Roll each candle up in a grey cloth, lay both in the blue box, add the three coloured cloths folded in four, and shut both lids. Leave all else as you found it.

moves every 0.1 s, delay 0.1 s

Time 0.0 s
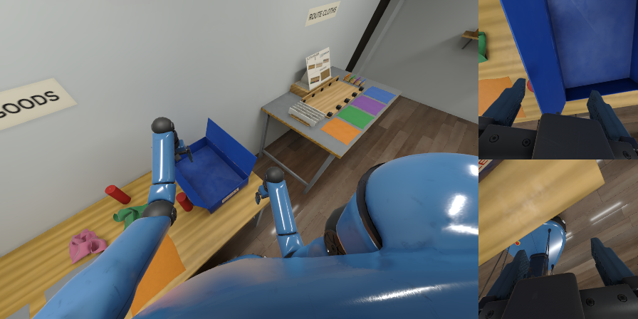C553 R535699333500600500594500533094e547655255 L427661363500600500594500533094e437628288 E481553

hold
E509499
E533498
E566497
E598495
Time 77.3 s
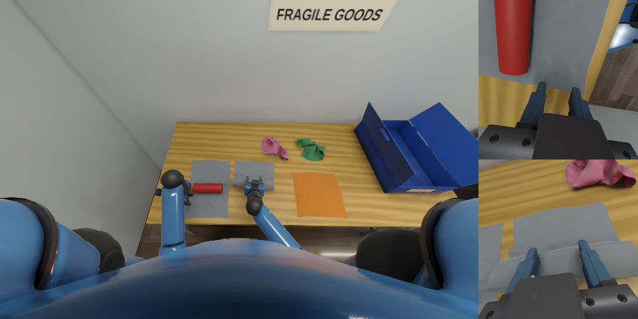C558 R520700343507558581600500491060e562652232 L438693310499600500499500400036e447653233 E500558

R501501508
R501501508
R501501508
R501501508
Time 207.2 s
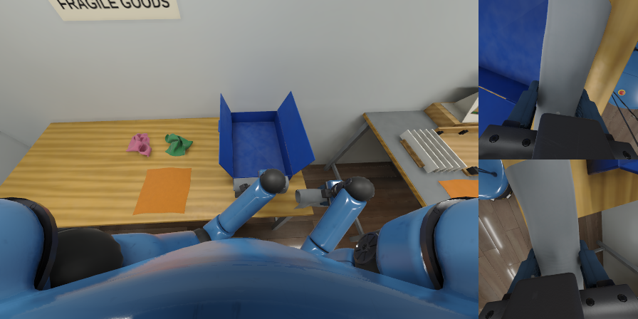C558 R592674308500597523498477597056e549653238 L526666320498593536505537407055e469649259 E500558

R504498500 L517497517
R504498500501500500500 L509497524499500499500
R505499500501500500500 L502498528
R505499500 L499498531499500500500
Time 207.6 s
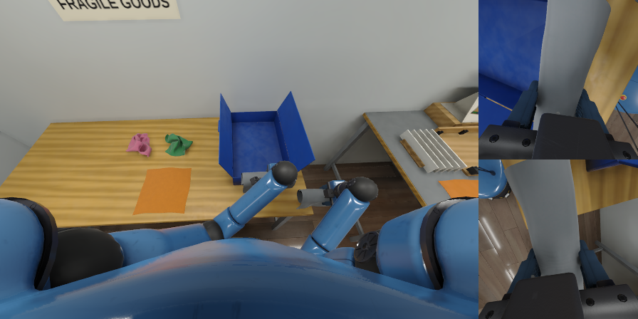C558 R594674308499597524498476597056e550653239 L534666328498593536505536407055e476645265 E500558

R504498499501500500500 L498498531499500500500
R505498499 L498500531498500500500
R505499499501499500500 L498503530497500500500
R505499500 L499506530497500499500
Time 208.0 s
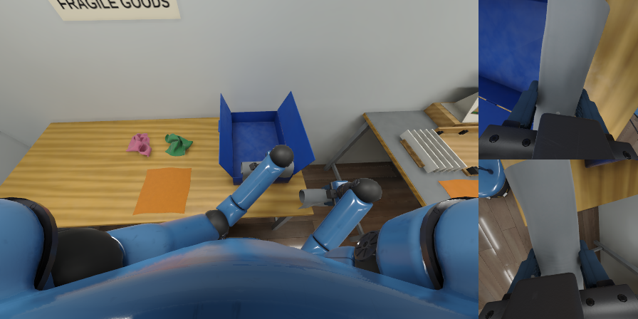C558 R597674308499597526498474597056e550653239 L533666342498594534505534406055e480641273 E500558

R505498500 L498508529497500499500
R505498500501500500500 L498509529497500500500
R504498499 L498510528496500500500
R505498499501500499500 L499513524495500500500
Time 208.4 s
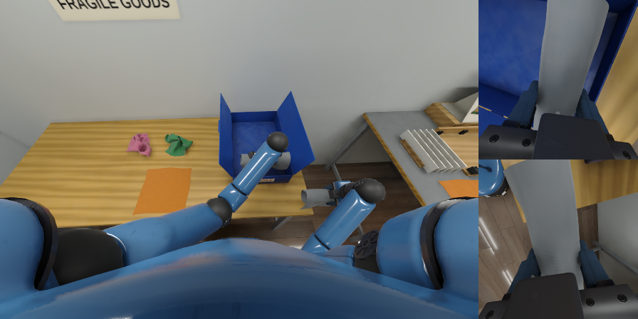C558 R599674309498596526497474596056e551653241 L533670355499596528505528404055e482636282 E500558

R505498500 L499516519495500500500
R505499500501499500500 L499521513495500499500
R505499499 L499526508495500499500
R504498499501500500500 L499529505494500500500
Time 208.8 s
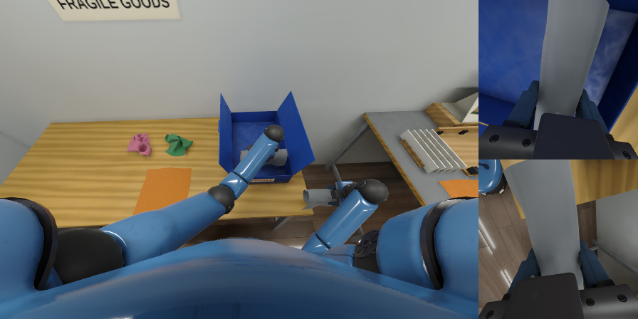C558 R601674309499596528496472596056e552653241 L532678364499598520505520402055e483630290 E500558

R504498499501500500500 L499529504494500500500
R504498499 L500522503495500499500
R503499499501500500500 L500514501497500499500
L500506500499500500500
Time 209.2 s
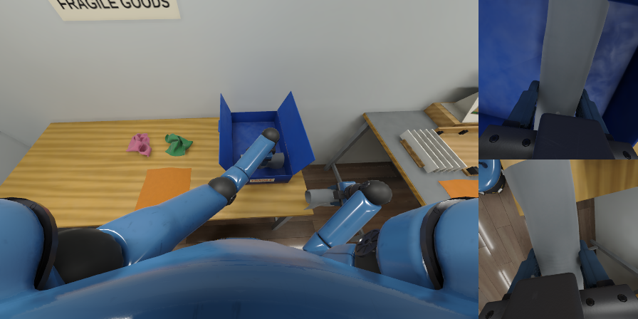C558 R603674309498596529495471596056e553653242 L532691366500599511505511401055e485625295 E500558

R499498499
hold
L499498499
hold
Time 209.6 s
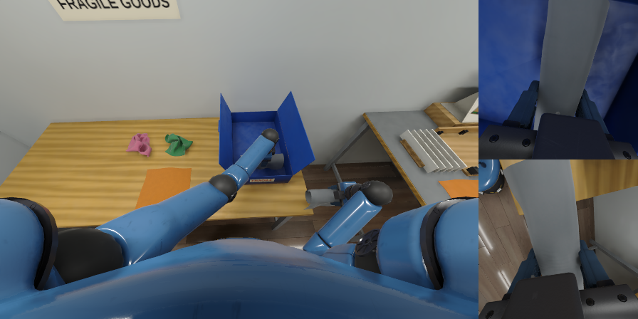C558 R604674309499596529495471596056e552653242 L532693367500599511505511401055e485624296 E500558

hold
hold
hold
hold
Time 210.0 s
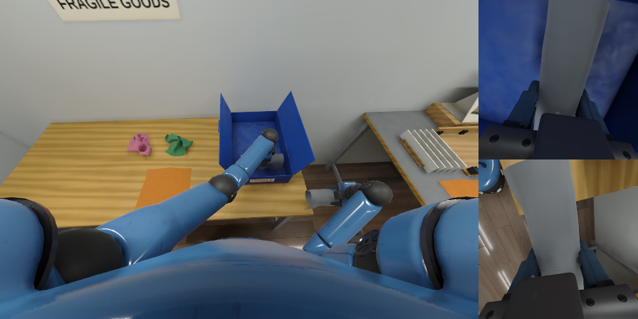C558 R604674309498596529495471596056e552653242 L532693366500599510505510401055e485624296 E500558

hold
hold
hold
hold
hold
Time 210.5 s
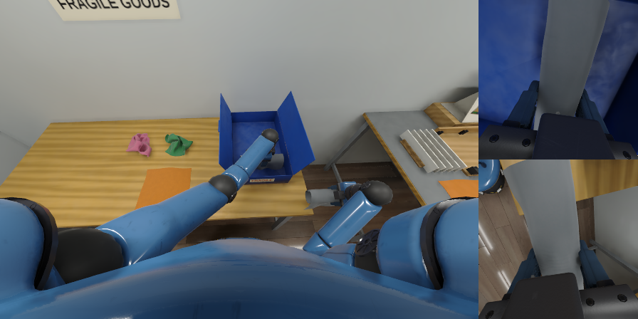C558 R604674309498596529495471596056e552653242 L532693366500599510505510401055e485624296 E500558

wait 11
L499500497499500500500
L499502495498500500500
L498505493496500500500
L498505491495500500500
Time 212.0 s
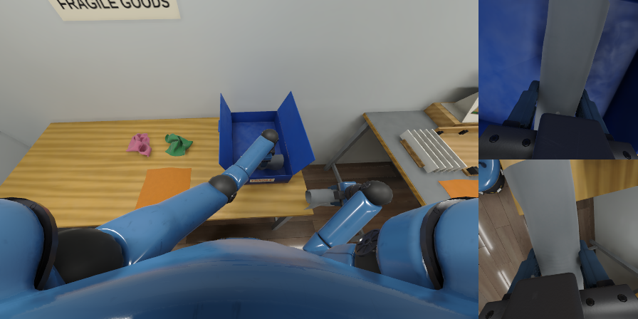C558 R604674309498596529495471596056e552653242 L532694366500600509505509401055e485624296 E500558

L497505490495500500500
L497506489495500500500
L498505488495500500500
L499504488495500500500
